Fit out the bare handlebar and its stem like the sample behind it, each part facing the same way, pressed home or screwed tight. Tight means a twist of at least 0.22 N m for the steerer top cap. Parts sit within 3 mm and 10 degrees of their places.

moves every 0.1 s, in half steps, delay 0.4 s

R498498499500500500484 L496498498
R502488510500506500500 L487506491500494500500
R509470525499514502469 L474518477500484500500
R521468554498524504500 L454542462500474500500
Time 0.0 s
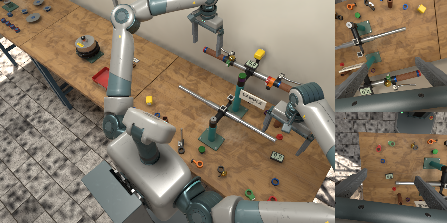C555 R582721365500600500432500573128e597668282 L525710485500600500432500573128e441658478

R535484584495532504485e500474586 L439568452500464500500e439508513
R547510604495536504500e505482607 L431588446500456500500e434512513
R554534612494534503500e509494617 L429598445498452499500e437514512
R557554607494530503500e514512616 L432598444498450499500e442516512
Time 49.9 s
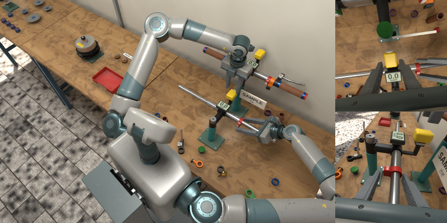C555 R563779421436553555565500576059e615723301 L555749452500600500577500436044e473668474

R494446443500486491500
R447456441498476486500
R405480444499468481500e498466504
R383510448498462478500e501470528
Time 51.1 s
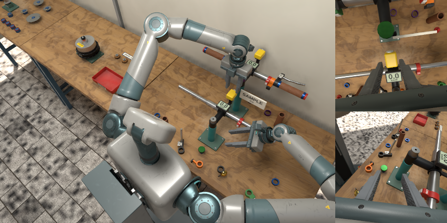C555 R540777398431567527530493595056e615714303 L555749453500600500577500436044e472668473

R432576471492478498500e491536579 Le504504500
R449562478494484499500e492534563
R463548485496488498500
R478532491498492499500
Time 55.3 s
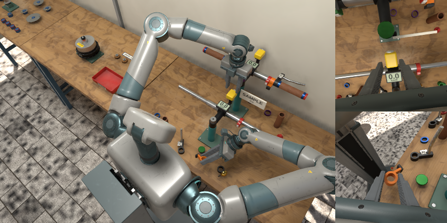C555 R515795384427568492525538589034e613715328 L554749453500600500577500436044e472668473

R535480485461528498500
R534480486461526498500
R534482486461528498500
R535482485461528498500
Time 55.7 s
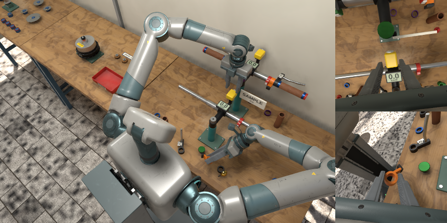C555 R521790381425566488539557572034e613710324 L555749453500600500577500436044e472668474

R537484485462528496500
R536484487462526496500
R536486487462526496500e500496487
R538486488460528495500e501500485
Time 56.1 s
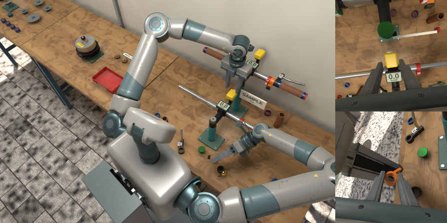C555 R527787379424563486550571549034e613706320 L555749453500600500577500436044e472668474

R536488487460528495500e504508479
R538488488462528496500e504508475
R536488487462528496500e502508483
R538488488462528496500e503510477
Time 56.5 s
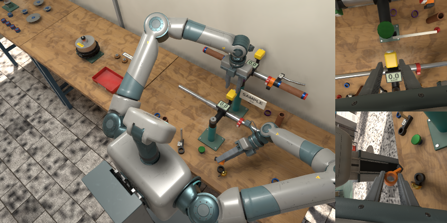C555 R534785377423562484558578523034e613703317 L554749453500600500577500436044e472668474

R537490490460528495500e503508481
R539490491460528495500e503510481
R539490491461528493500e503514481
R539490491463528494500
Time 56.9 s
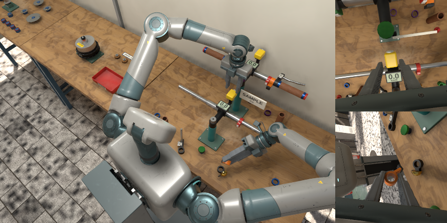C555 R541783375422560483561579494034e613704313 L555749453500600500577500436044e472668474

R534492491464526495500
R523494494475518496500
R511496497486510497500
hold
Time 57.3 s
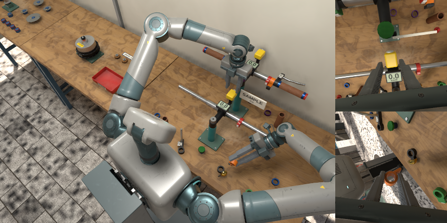C555 R548782373421558482561572466034e614706309 L555749453500600500577500436044e472668474

hold
hold
R513496498488508498500e504518493
R525494495475518496500e503516490
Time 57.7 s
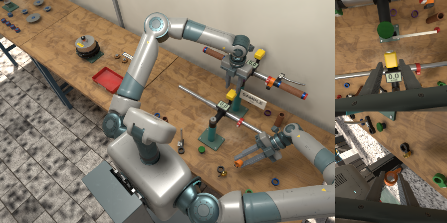C555 R552781372420558482558565450034e614705308 L555749453500600500577500436044e472668474

R537494494466526496500
R538494493463530494500e501506489
R539492494463530494500e501508489
R539492494463530494500e501506494
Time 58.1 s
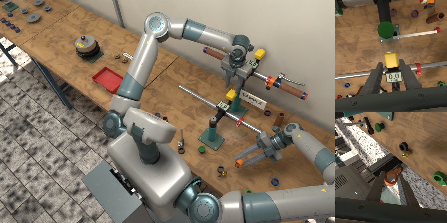C555 R554781372420558482556561443034e614706307 L555749453500600500577500436044e472668474

R541494494463530494500e501508494
R542494497463530494500e502512496
R542494497463530494500e502512496
R542494497462530496500
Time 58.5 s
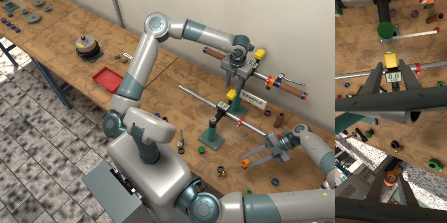C555 R562780371419556484546544423034e614707304 L555749453500600500577500436044e472668474

R543494500462530496500e501510498
R543494500463530497500e501510498
R545494501464532495500e501504503
R544494503464532495500e501500507
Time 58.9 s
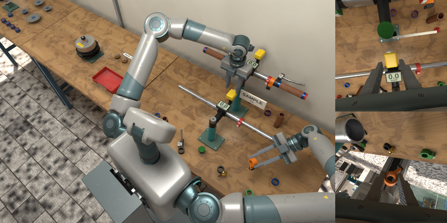C555 R569779371418556486531523408034e614708302 L555749453500600500577500436044e472668474

R546494504464532495500e502508505
R545496505463532497500e502512505
R546496506463532497500e502510510
R547496509465532498500e502506514
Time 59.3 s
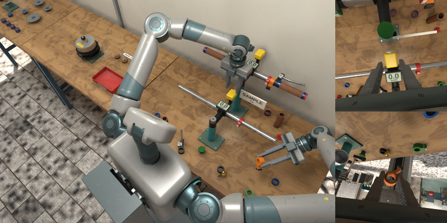C555 R578778371417555490513502401034e614708301 L555749453500600500577500436044e472668474

R548496512465532498500e501500521
R549496514464534499500e501504523
R549496519466534500500e502516522
R548496521466534500500
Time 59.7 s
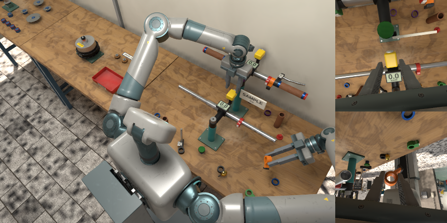C555 R586778372417555494494480402034e614709301 L555749453500600500577500436044e472668474

R547496527466534500500
R544496532468536501500
R538496540468534501500
R531498544470534502500
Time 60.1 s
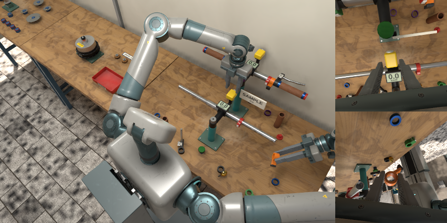C555 R595778375416554500475461411034e615711304 L555749453500600500577500436044e472668474

R517496545474530502500
R506498541478526502500e501516528
R494496533483520502500e501516516
R490498524487514502500
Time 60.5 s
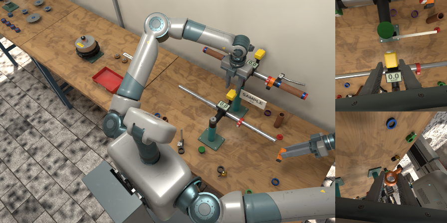C555 R602777381416554506459444428034e615711310 L555749453500600500577500436044e472668474

hold
R492498507497504501500
hold
hold
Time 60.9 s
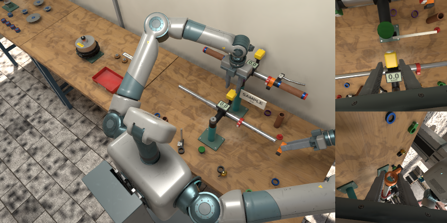C555 R603777387416554511451436440034e615712312 L555749453500600500577500436044e472668474

hold
R487496507
R479496514
R475496518
R477496517
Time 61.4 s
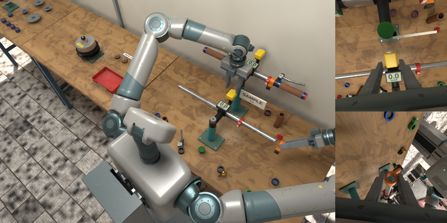C555 R603777388416554512450435442034e615712313 L555749453500600500577500436044e472668474

R481496515
R483496511
R484496510
R485498510
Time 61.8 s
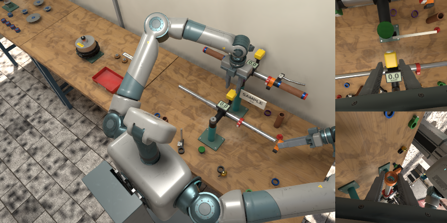C555 R600777390416554512450435442034e614712313 L555749453500600500577500436044e472668474

R487498507
R491498504
hold
hold
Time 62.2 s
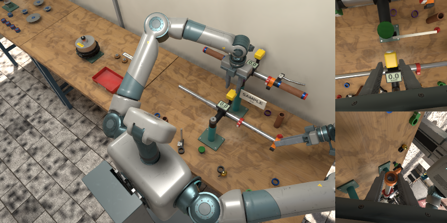C555 R598777392416554512450435442034e614712314 L555749453500600500577500436044e472668474

hold
R478496516
R457496534
R437496551
R429498558
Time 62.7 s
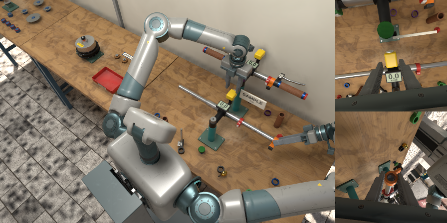C555 R597777393416554512450435442034e614712314 L555749453500600500577500436044e472668474

R425496562
R425496562
R425496562
R426498560e491498552
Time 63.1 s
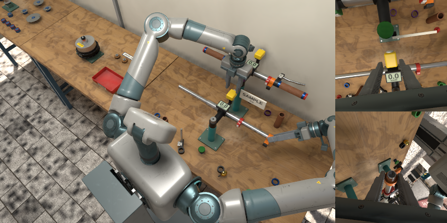C555 R588777400417554511450435442034e614711318 L555749453500600500577500436044e472668474

R430498556e489494551
R437496551e490500549
R449496541e491502538
R458498532e492504532
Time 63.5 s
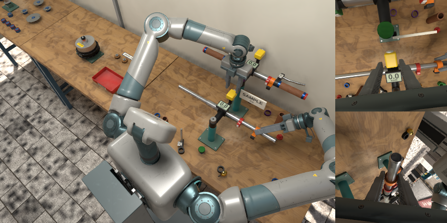C555 R576777411417554511450435442034e613710325 L555749453500600500577500436044e472668474

R466496525
R470496523
R468496522
R463496528502502501500
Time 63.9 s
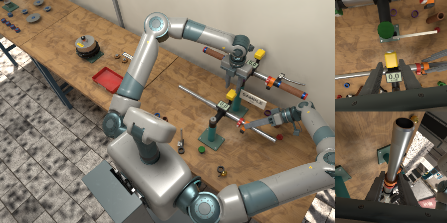C555 R567777419417554512450435442033e611709332 L555749453500600500577500436044e472668474

R463496528
hold
hold
R477496513
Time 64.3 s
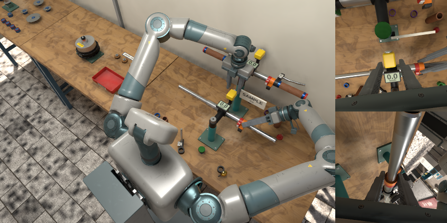C555 R566777419417554511450435442033e611709334 L556749451500600501577500436044e473668474

R489496503
R497496496
R502496492
R501496494
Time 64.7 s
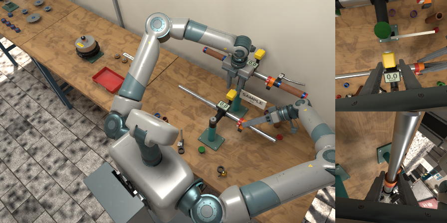C555 R566777419417555510450435442034e610708335 L555749452500600501577500436044e472668474

R500496496
R500496496
hold
hold
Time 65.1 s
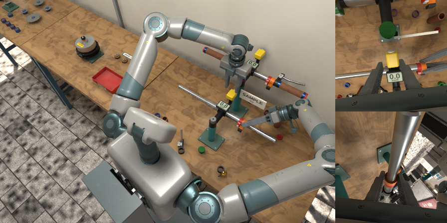C555 R566777419417555510450435442033e611709333 L554749454501600500577500436044e471668474

hold
R503496495501502503510
R504496493501502503509
hold
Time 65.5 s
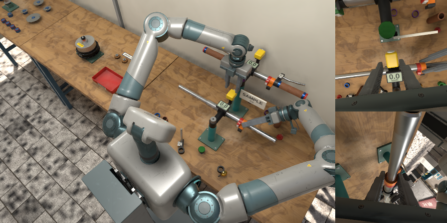C555 R566777419417554511450436442033e611709332 L554749453500600500577500436044e472668474

R500498496500500500500
R508492497 L485494503501504498500
R527478496 L463484510500510500500
R547466493 L434480518500518500500
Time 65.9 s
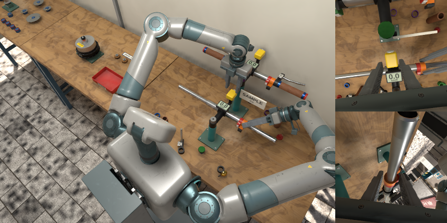C555 R567777418416553512450435442042e611709331 L555749453500600500577500436044e472668474

R559458490501498498500 L406486525500524500500
R559454486502492492503 L385496530500530500500
R552452482503482481500 L371506534500534500500
R537450477505474473504 L369512535499536502500
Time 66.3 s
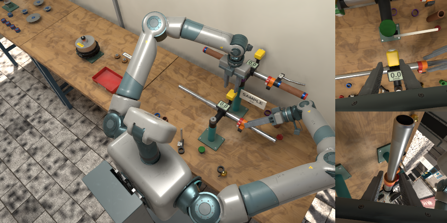C555 R571774418416554512450435442042e611709331 L550747454501600501573500432044e468667476

R518446471505468469500 L367514534499538502500e381528542
R495444466505464469500 L369516535501538503500e379532536
R477446463505462469500 L370518533501538503500e377538533
R462452464504462471505 L370520533501538503500e377546528
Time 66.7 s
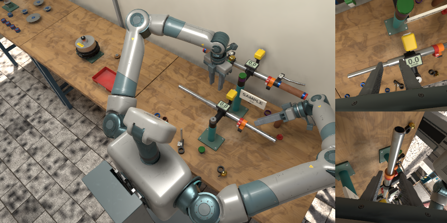C555 R581767415420560506450441437050e610703332 L530748460501600501559500419044e448669484

R453458469503460472500 L370520533499538502500e373552522
R446464474502458474500 L372520533499538502500e374556516
R441468476501456476500 L377520533499534502500e375560509
R437474478502456479500 L388518529501530503500
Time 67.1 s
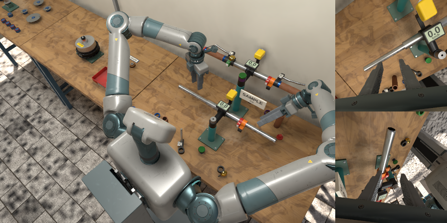C555 R579758409433574493455452425055e607691332 L507751466501600501539500408044e426675490

R434476479501456480500 L402516523501524503500
R433480481499454484500e462454543 L423512518501520503500
R432482483500454487500 L444508512499514502500
R430486484499454488500 L463504506500510500500
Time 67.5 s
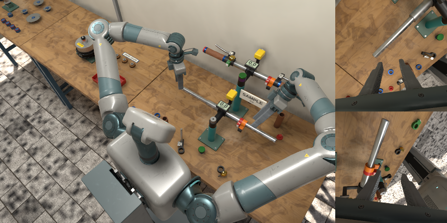C555 R569752406448583479469459414055e602680336 L486755471501600500519500402044e403685491

R429490485499452488500
R426492486500452491500 L494498499
R423494487499452493500
R422498489500452496500 L499498497
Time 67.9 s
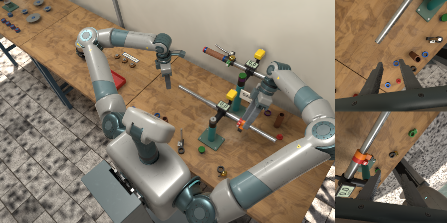C555 R557749403464587467490461408055e595673342 L475757474501600500509500400044e391693490

R421502492499452497500
R417506495500452500500 L499498497
R416512497502452501500
R413516498503452504500
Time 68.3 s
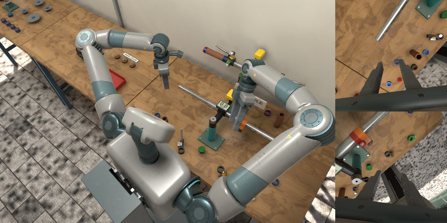C555 R544748401479589458514461409055e588668352 L474757475501600500509500400044e390693490

R413522498503452506500
R412528499505452507500
R413536502507454508500
R412542504509454509500
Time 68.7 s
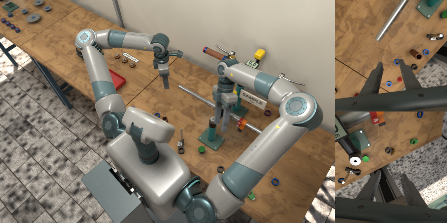C555 R530750401492589455540461417055e580667362 L474757475501600500509500400044e390693490

R414550505511454510500
R418558507512456511500
R421566508516456513500
R425574510518458514500
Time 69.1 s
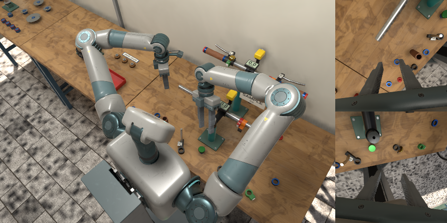C555 R515756402501590457563466430055e572670373 L474757475501600500509500400044e391693490

R430582509520458513500
R438590511522458514500
R447598511527460514500
R456602511528462515500
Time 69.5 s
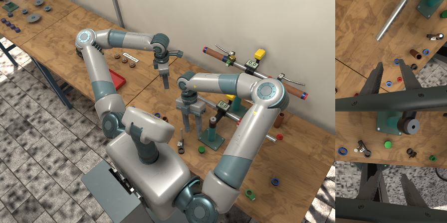C555 R501767403506594465582475448055e565676383 L474757475501600500509500400044e391693490

R464606508529464513500e487548529
R471600508528468512500
R481590506525472508500
R487574504521480507500
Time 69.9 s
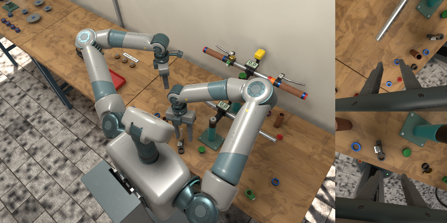C555 R492784406505598480593488467055e561684391 L474757475501600500509500400044e391693490

R494556503518486505500
R497538501512490504500
hold
R499506497
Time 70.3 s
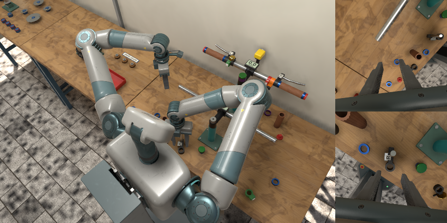C555 R488800407502600495598497482055e559691395 L474757475501600500509500400044e391693490

hold
hold
hold
hold
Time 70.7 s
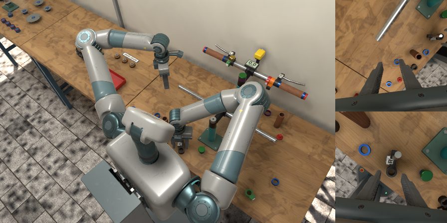C555 R488805408500600500599500487055e559694396 L474757475501600500509500400044e391693490

R503498495 L503496495
hold
L503496495
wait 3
R499524497
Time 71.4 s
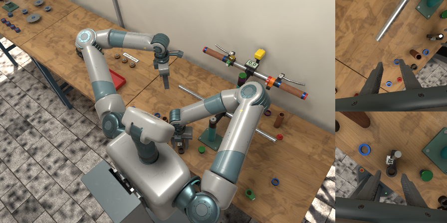C555 R488805408500600500599500486055e559694396 L474757474501600500509500400044e391693490

R501548498
R502560496
R501554498
R501542498
R499528497e506538505 L500498496
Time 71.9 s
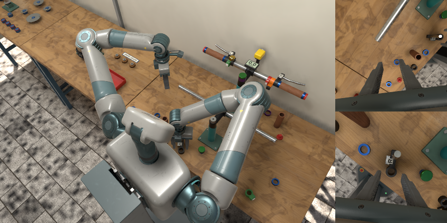C555 R488807407500600500599500487055e559697397 L474757474501600500509500400044e391693490

R500516496
hold
hold
R499498497502500501460
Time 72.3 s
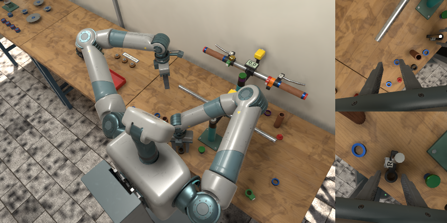C555 R488816408500600500599500486055e559704399 L475757474501600500509500400044e391693490

R499498497500500500460
R499498497500500500460
R499498497500500500490
R499498497500500500490
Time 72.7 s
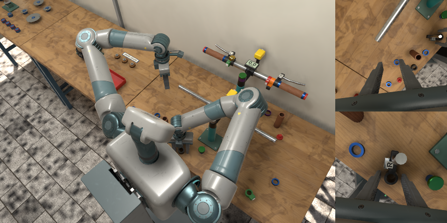C555 R488818407500600500599500486055e559706399 L475757474501600500509500400044e391693490

R499498497500500500490
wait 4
R501478498
R504452497
R515424492502496501500
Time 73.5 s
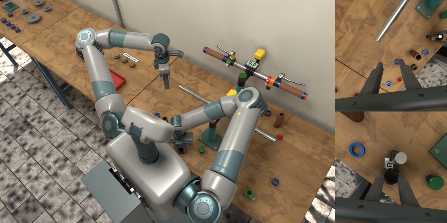C555 R488818407500600500599500486034e559706399 L475757474501600500509500400044e391693490

R532408485500492500500
R565410475500488500500e564426434
R593422465500486500500e587432412
R614442458500484500500e601450397
R625456455500482500500e605466386
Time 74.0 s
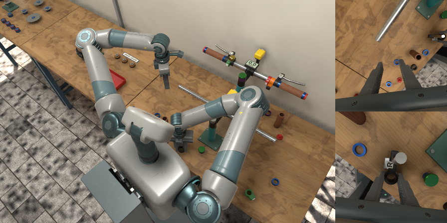C555 R489809407500600500599500488034e563698395 L474757474501600500509500400044e391693490

R631470453498482499500e601478379
R631480451499482497500e598486373
R631488451499480497500e591496369
R631494451501480498500e585502364
